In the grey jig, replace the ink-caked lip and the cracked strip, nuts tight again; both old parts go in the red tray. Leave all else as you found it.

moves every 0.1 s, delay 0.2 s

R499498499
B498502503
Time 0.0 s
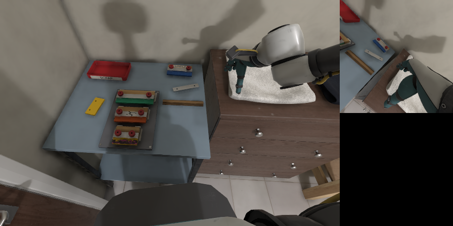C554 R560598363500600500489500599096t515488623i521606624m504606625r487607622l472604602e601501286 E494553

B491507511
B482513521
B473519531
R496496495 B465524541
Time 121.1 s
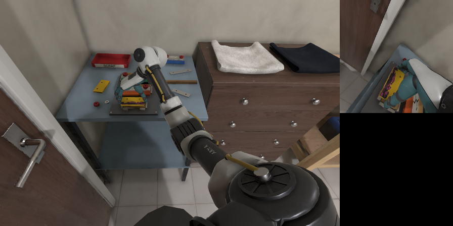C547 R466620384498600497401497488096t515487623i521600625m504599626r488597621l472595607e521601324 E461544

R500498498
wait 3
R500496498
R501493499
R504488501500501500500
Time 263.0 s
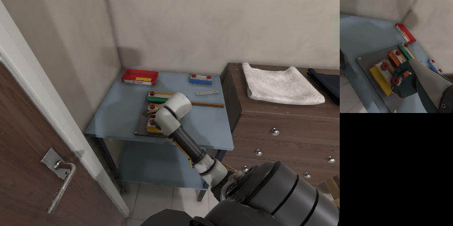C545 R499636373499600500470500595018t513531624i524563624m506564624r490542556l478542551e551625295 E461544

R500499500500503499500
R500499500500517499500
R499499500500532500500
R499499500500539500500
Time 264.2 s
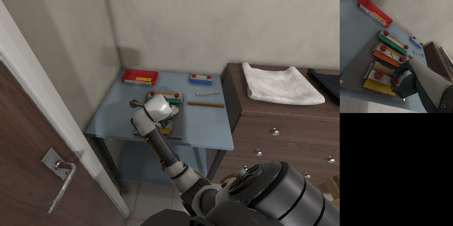C545 R499636373500600500528500596018t513530624i524563625m506564624r490543556l478542551e528628290 E461544

Rt499500500i500500501m500499500
Rt500498500i500502500m500502500
Rt500497500i500504500m500504500
R500499499t502493500i500508500m500508500r500499502l500499501
Rt502492500i500508500m500506500r500500504l501497503
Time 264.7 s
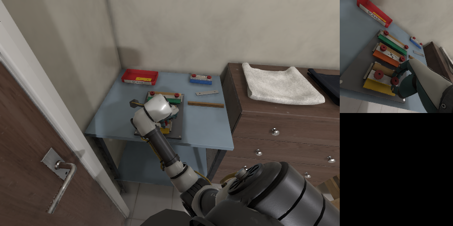C545 R499636373500600500528500596022t512528624i524564625m506566625r490543556l478542551e528628290 E461544

Rt502495500i500505500r500499504l500499504
Rr500497504l500499503
Rr500498504l501499505
Rr500499505
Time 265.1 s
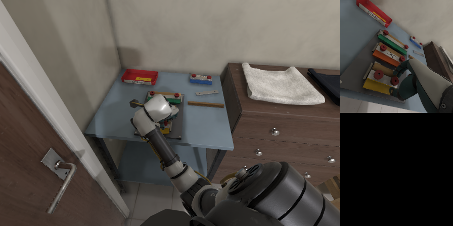C545 R499636373500600500528500596037t514521624i524572625m506572625r490542560l478540554e528628290 E461544

Rr500501503l501500504
Rr500500502
hold
hold
R500496499
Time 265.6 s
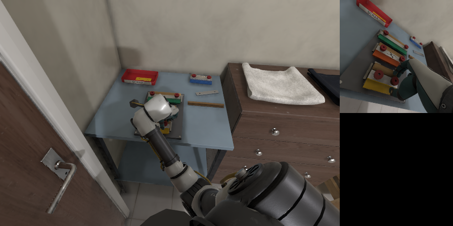C545 R499636373500600500528500596037t515520624i524572625m506572625r490540566l479539560e528628290 E461544

R500493499
R500489499
R499486499
R499487499
R499491499
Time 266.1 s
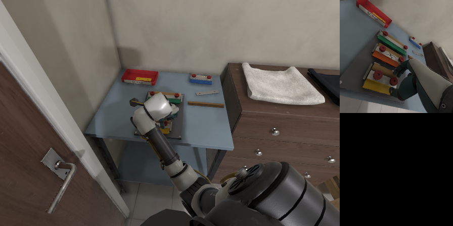C545 R499634373500600500528500596037t515520624i524572625m506572625r490540566l479539560e527628291 E461544

R500495499
hold
hold
hold
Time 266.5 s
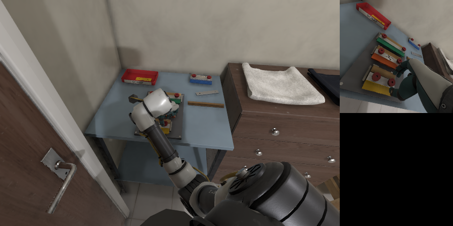C545 R499630373500600500528500596037t515520624i524572625m506572625r490540566l479539560e526627292 E461544

hold
R498496501500503500500
R495493506500506500500
R490491516500514500500
R484491525500523500500
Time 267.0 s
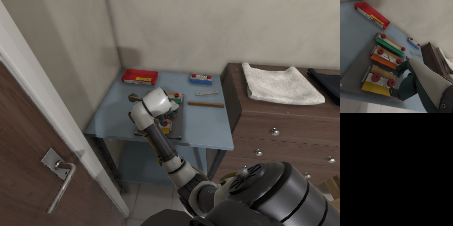C545 R499629373500600500531500595037t515520624i524572625m506572625r490540566l479539560e525627293 E461544

R480492530500528500500
R480495532501530499500
R481498532501529499500
R483500529500527500500
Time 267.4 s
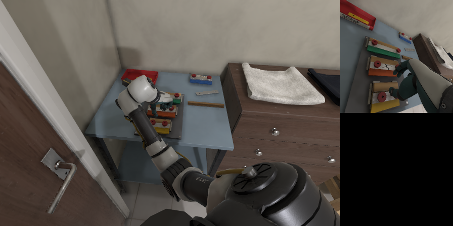C545 R492627384500600499561501579037t515520624i524572625m506572625r490540566l479539560e512619302 E461544

R485502525500524501500
R488503520501519500500
R491503514501514500500
R495501506500508500500
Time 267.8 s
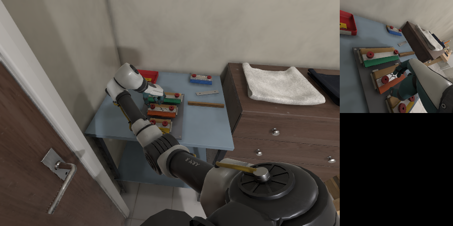C545 R485628397500600499587500550037t515520624i524572625m506572625r490540566l479539560e500604314 E461544

R498499501500504500500
R500499499
hold
hold
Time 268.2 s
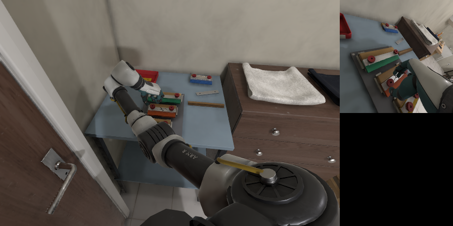C545 R483629400500600500592500540037t515520624i524572625m506572625r490540566l479539560e496596319 E461544

hold
R500500499
R500502499
R500505498
R499508498
R499510498
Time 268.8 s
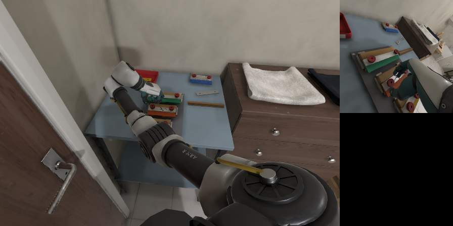C545 R483630400500600500591500540037t515520624i524572625m506572625r490540566l479539560e496596319 E461544

R500509498t500505500i500495500m500495500
R500507499t500511500i500489500m500489500
R500503499t500511500i500489500m500489500
R500500499t501501500i500499500m500499500
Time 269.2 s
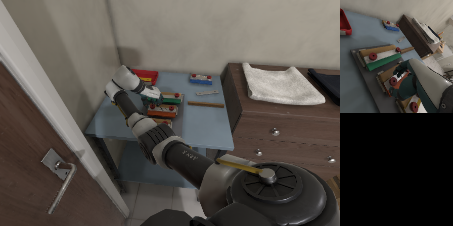C545 R483634400500600500591500540035t515521624i524571625m506571625r490540566l479539560e496597318 E461544

Rt501507498i499499499m500498499r500500499l500500499
Rt502515495i499495498m499495497r500500497l500500497
Rt502518494i499492497m499492496
Rr500500497l501500497
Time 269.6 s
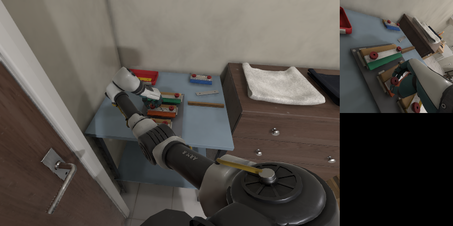C545 R483636400500600500591500541022t515528624i524564625m506565625r490540566l479539559e496597318 E461544

Rt500514496i499493498m500493497r500500497
Rt500510498i499495499m500494499l501501498
Rr500500497l500500498
R500497498t500511497l500500498
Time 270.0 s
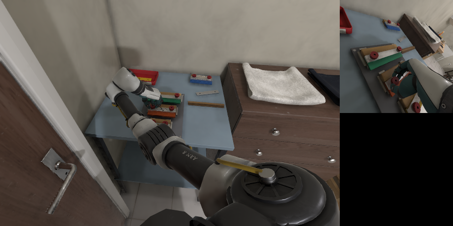C545 R483636400500600500591500541019t515530623i524563624m506564624r490540562l479539556e496597318 E461544

R500497497r500501497l500500498
hold
hold
R500497499501480500500r500501499l500501499
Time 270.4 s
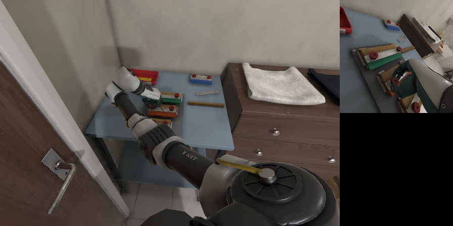C545 R483636400500600500591500541019t515529624i524563625m506564625r490540559l479540553e496597318 E461544

R500497499501461501500
R501498498500453500500t499512496i499494498m500494497r499501499l500501499
R501498498500452500500t499514496r499501499l500501499
R501498499500451500500t499515496i499493498m501494497
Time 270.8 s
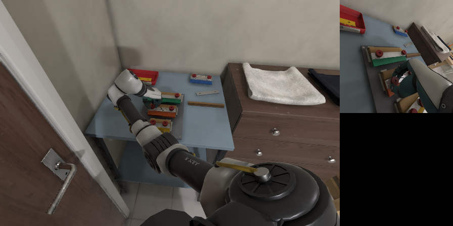C545 R483635400500600500576500565019t516530624i524563625m505563625r490541557l479541552e501605314 E461544

R500497499501451500500t499517495i499492498m500493497r500501499
R500497499501451500500
R500498499500451500500m500492497
R500498499500451500500
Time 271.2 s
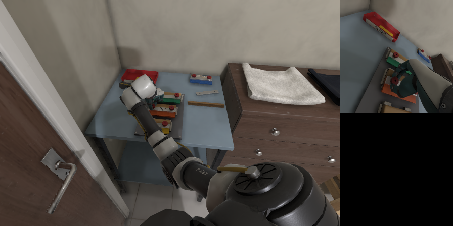C545 R483635400500600500514500599018t516530624i524563625m506563625r490542556l478542551e514616309 E461544

R500497499500450500500
R499497499499451501500
R499498499499451501500
R500497499499450501500
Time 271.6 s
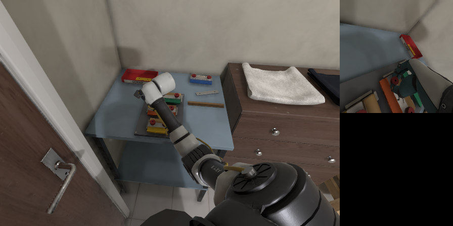C545 R483635400501600501444500583018t515530624i524563625m506563625r490543556l478542551e530615314 E461544

R500497499499451501500
R500498499500453501500
R500497499500457500500t499513496i499494498m500494498
R500497498500470500500t499505499i499497499m500498499
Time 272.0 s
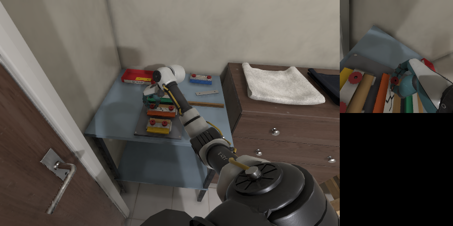C545 R483635400501600500403500525018t515530624i524563625m506563625r490543556l478542551e534605325 E461544

Rt500499500i500501500m500501500
R500498499500511500500t500497500i500503500m500503500
R500498498500532500500t500496500i500505500m500505500
R501498498500543500500t500494500i500508500m500506500r500498503l500499501
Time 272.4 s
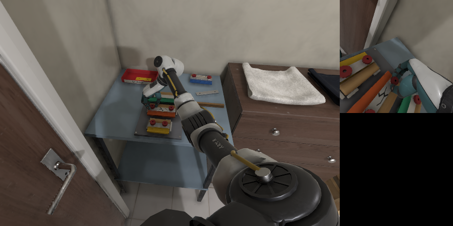C545 R483635400500600500402500481020t515529624i524564625m506564625r490543556l478542551e528595331 E461544

R500498498500548500500i500506500m500505500r500498506l501498505
R499498498500550500500t500497500i500503500r500499505l500499504
R498499498500553500500r500500503l500499503
R499499499500555500500r500500502l500500502
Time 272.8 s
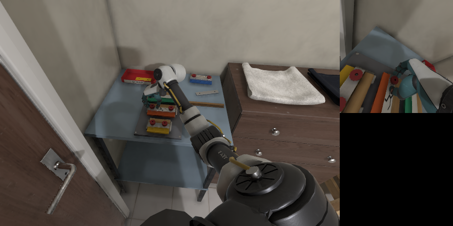C545 R483635400500600500407500537033t515523624i524571625m506571625r490541559l478540553e536607323 E461544

R499499499500557500500r500500502
R500498499500556500500r500500502l501500502
R500499498500556499500r500500502
R499499498500556499500r500500502l500500502
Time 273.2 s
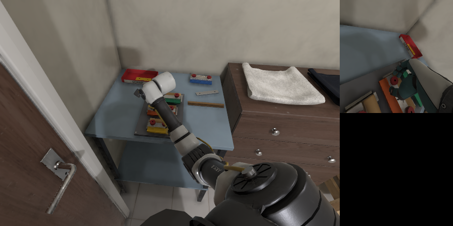C545 R483635400499600500463500593035t515522624i524572625m506572625r490541563l478540557e527616312 E461544

R499499499500556499500r500500502
R499498499499556499500t500507500i500494500m500494500
R499498498499553499500t500511500i500489500m500489500l501499501
R499497498500549499500t500503500i500497500m500498500
